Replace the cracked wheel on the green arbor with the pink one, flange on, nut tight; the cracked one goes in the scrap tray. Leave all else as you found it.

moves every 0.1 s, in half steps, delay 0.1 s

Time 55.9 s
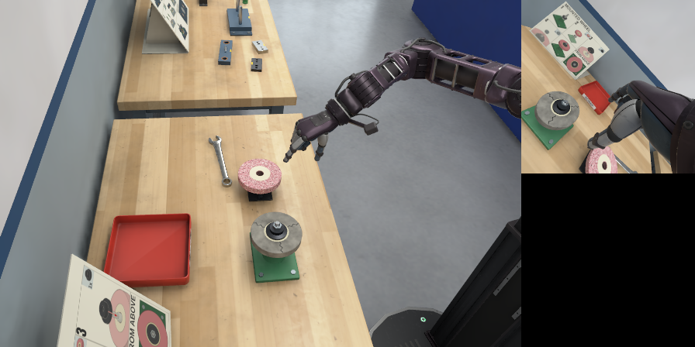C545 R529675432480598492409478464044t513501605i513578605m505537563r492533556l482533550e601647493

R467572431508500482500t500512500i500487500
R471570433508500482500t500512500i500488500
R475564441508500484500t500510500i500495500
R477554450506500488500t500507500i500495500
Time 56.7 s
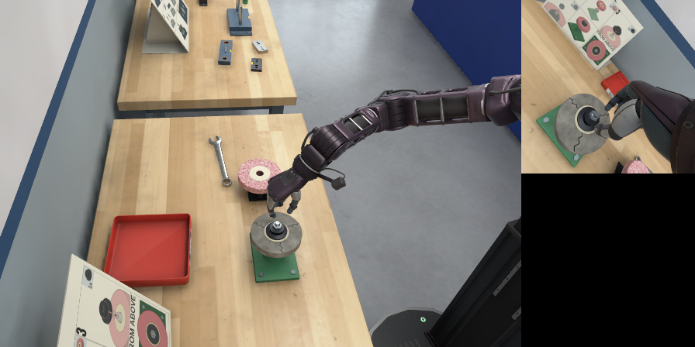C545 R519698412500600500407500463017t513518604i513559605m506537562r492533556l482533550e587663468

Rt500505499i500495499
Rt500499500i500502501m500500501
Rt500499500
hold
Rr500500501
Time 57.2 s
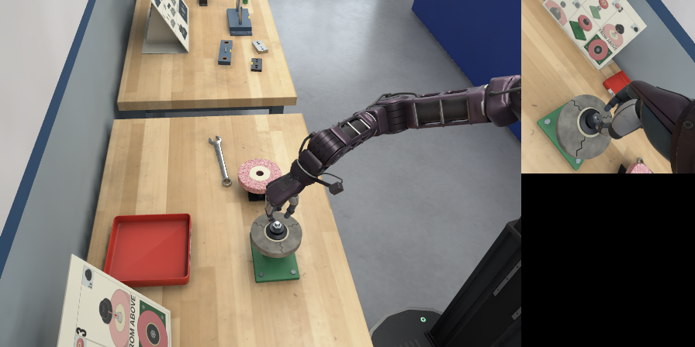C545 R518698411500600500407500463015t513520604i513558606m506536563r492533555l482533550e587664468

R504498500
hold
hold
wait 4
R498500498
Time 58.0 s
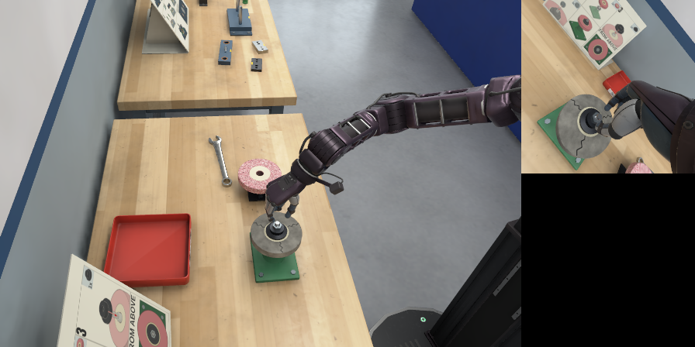C545 R519698411500600500407500463015t513520604i513558606m506536563r492533556l482533550e587663468

R494502496
R496508492
R502514490
R506520490
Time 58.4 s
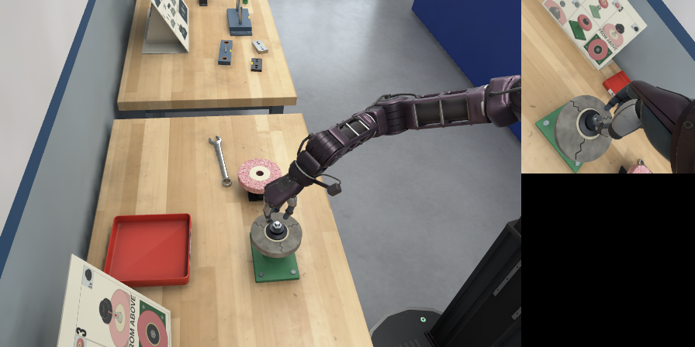C545 R518700410500600500407500463015t513520604i513558606m506536563r492533556l482533550e587664466

R508522490
R508520488
R506516488
R494510488
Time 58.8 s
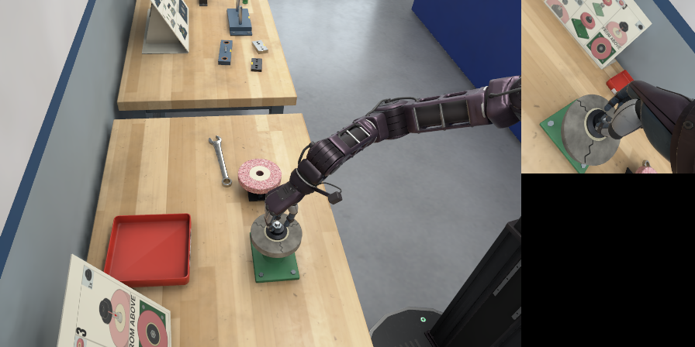C545 R519704408500600500407500463015t513520604i513558606m506536563r492533556l482533550e588666465

R482504492
R476498515
R481498538
R507498544
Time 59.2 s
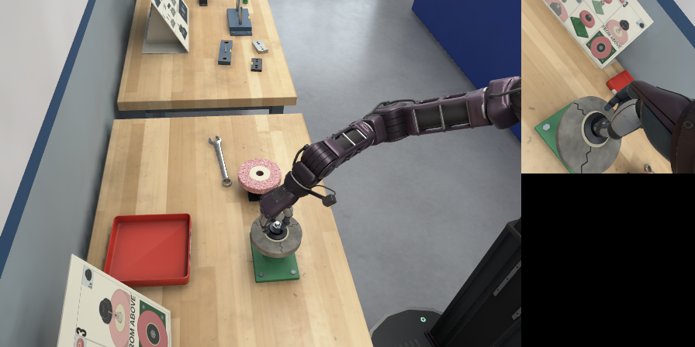C545 R515705410501600499407500463019t519516605i513558606m506536563r492533556l482533550e587666464

R533498533
R540498495t496504500
R529498461t499501500
R499498450
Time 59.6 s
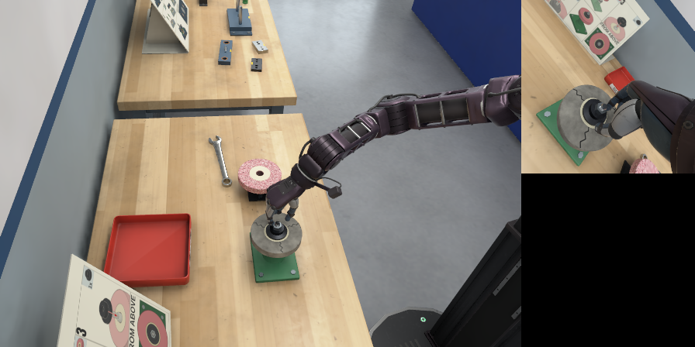C545 R520705412500600500407500463017t512520605i511564606m506537563r492533556l482533550e589666468

R473500463i501494499
R464498505
R475500539i500499500
R505498548
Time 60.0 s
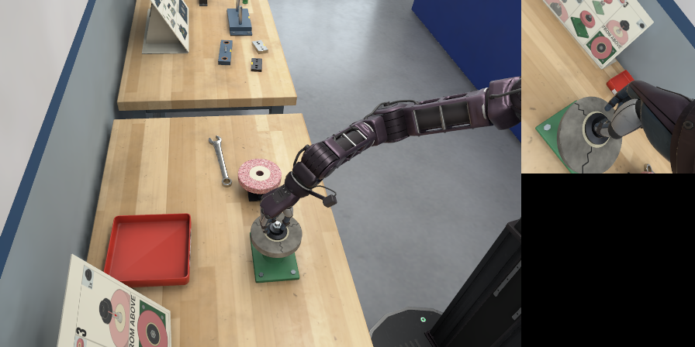C545 R515705410501600500407500463019t518516605i513558605m506537563r492533556l482533550e587666464

R531498533t494504499
R540500491e514500522
R531498459
R499498450
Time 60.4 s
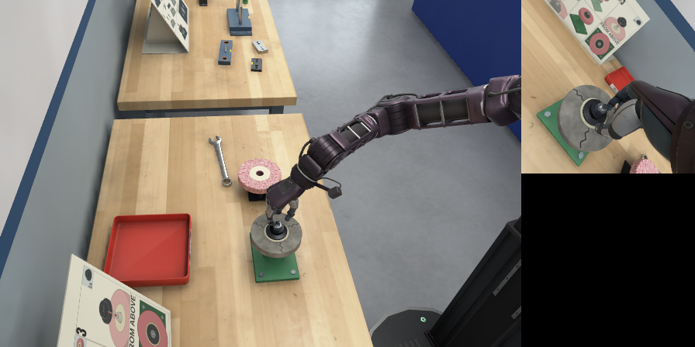C545 R520704412500600500407500463017t512520604i511564606m506537563r492533556l482533550e589666468

R473500463
R464498505
R475498539
R505498548t499501500
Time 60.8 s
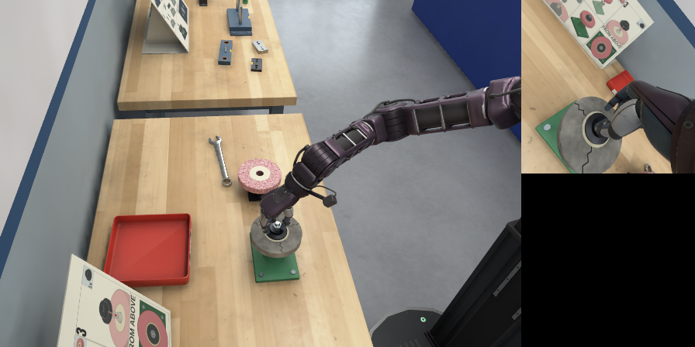C545 R515705410501600500407500463019t518516605i513559606m506537563r492533556l482533550e587665464

R531500533t494504500
R540500491
R529498459
R499498450
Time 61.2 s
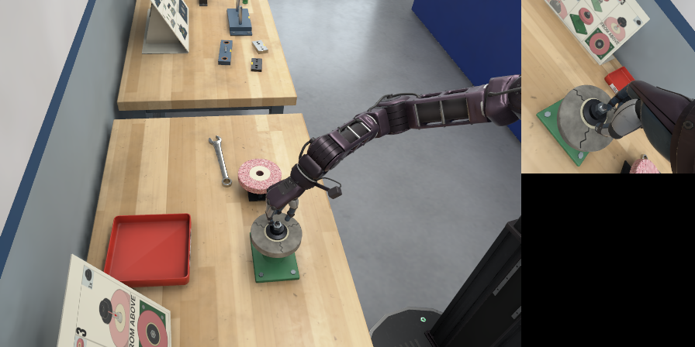C545 R520705412500600500407500463017t512520605i511563606m506537563r492533556l482533550e589666468

R473498463
R464498505
R475500539
R505498548
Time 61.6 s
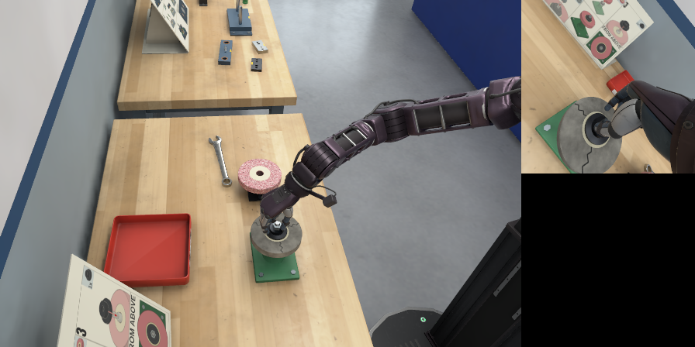C545 R515704410501600499407500463019t519516605i513559606m506537563r492533556l482533550e587665464

R533500535t493504499
R540500493
R529498459t500501500
R499498450
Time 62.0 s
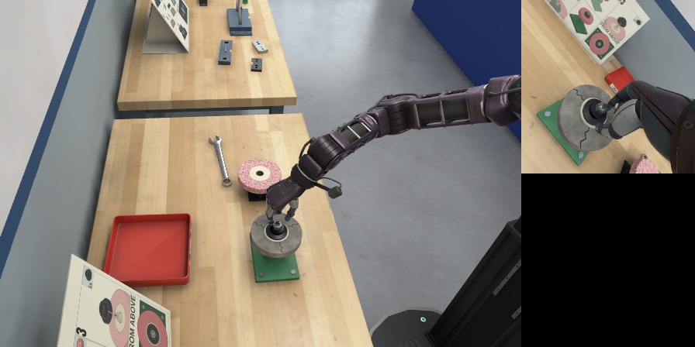C545 R520705412500600500407500464017t512520605i511564606m506537563r492533556l482533550e590666468

R473500463
R464498505
R475498539
R505498548
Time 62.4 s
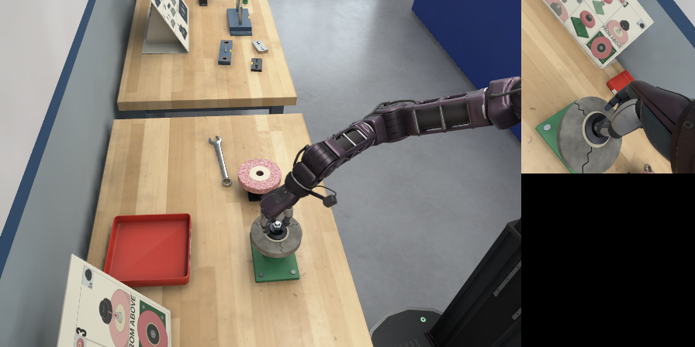C545 R515705410501600500407500463018t519517605i513559606m506537563r492533556l482533550e587666464

R529500537t493504499
R532500515
hold
Rt500499500
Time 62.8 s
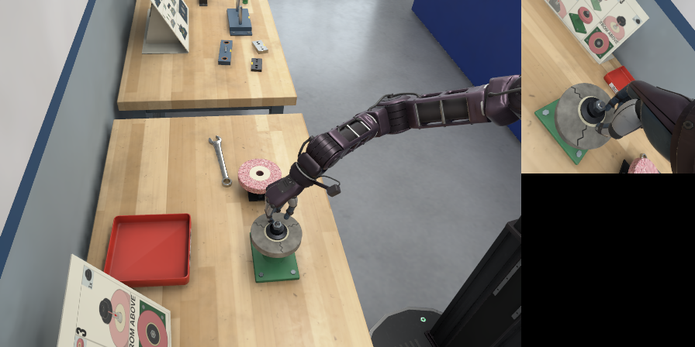C545 R519705415500600500407500463014t512521604i513558606m506537563r492533556l482533550e590665470

Rt501499500
hold
R508498488
R515498464
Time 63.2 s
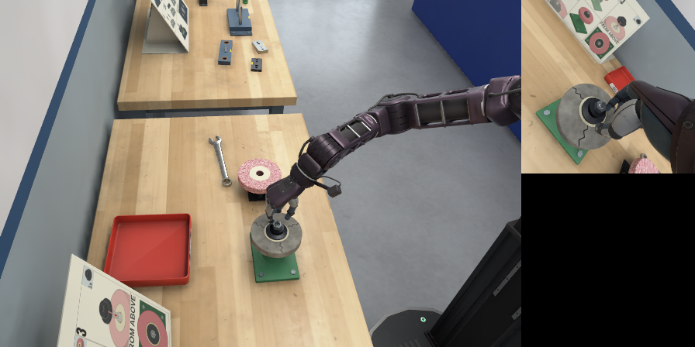C545 R519705415500600500407500463015t513520604i513559606m506537563r492533556l482533550e590665470

R507498452
R485500450
R468498485i501495499
R467498525i500499500
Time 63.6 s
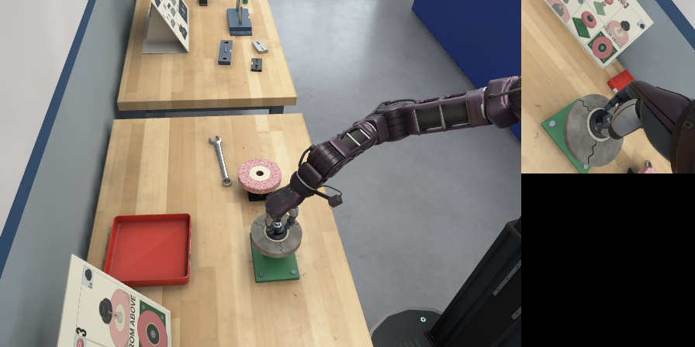C545 R517705407500600500407500463015t513520604i513558605m506537563r492533556l482533550e587667463

R489500546e505484528
R519498544t495503500
R538500513
R539500473
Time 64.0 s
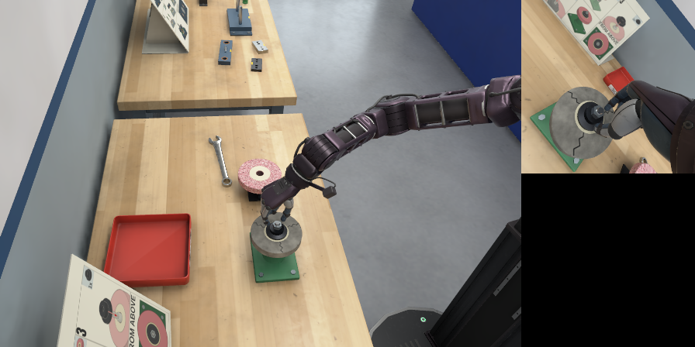C545 R518705415500600500407500463015t512520605i513559606m506537563r492533556l482533550e589665469

R515498452
R485498452i501496499
R466498485t500499500i501494499
R465498525i500499500
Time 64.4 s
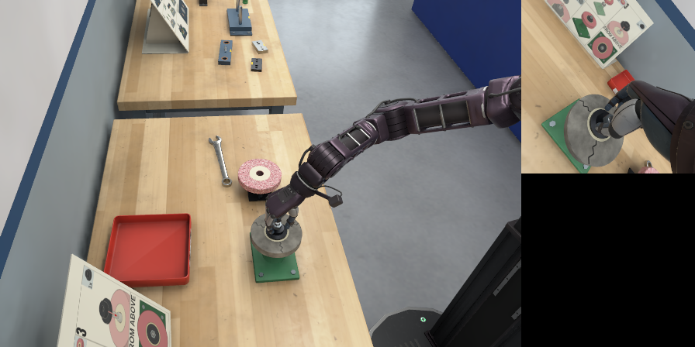C545 R517705408500600500407500463015t512520605i513559605m506537563r492533556l482533550e587666463

R489498544
R521498544t496503499
R538500513t495506499
R537500473t499502500
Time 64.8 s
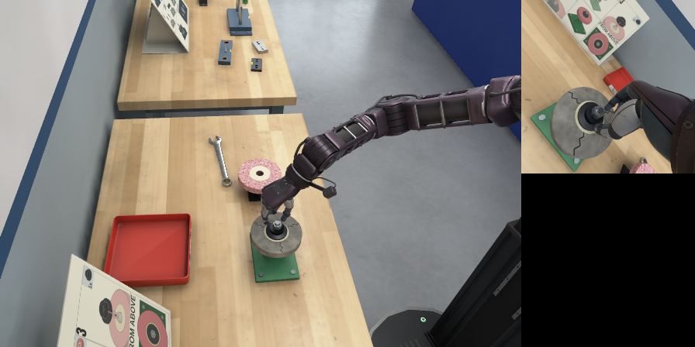C545 R518705415500600499407500463015t512520604i512559606m506537563r492533556l482533550e589665469

R515498454
R485498452i501496499
R466498485i502494499
R465498525t501500500i501498500
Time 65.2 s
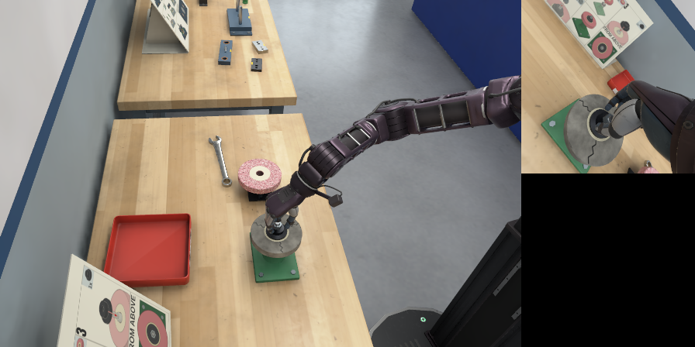C545 R517704408500600500407500463015t512520605i513559605m506537563r492533556l482533550e587666463

R489498544
R521498544t495503499i499501500
R538500513t494505499
R539500473t498502500
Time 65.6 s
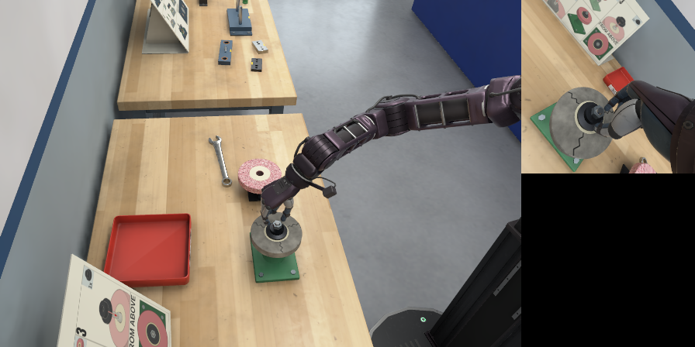C545 R518704415500600499407500463015t512520605i513559605m506537563r492533556l482533550e590665469

R515498452t501500500
R485498450i501496500
R466498483i502494500
R465498525i501498500
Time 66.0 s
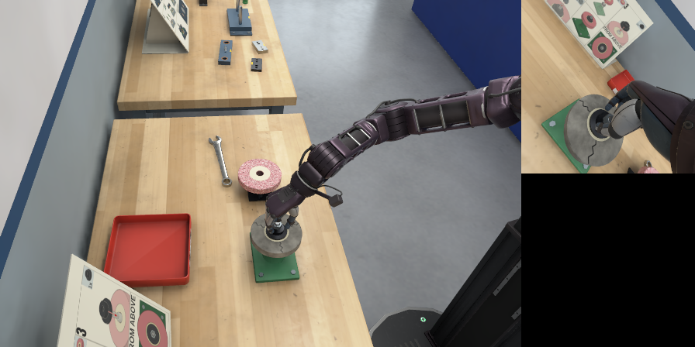C545 R517704407500600500407500463015t513520605i513559606m506537563r492533556l482533550e587666463

R489500546
R521498544t495502500
R538498513t493505499i499500500
R537498473t498502500
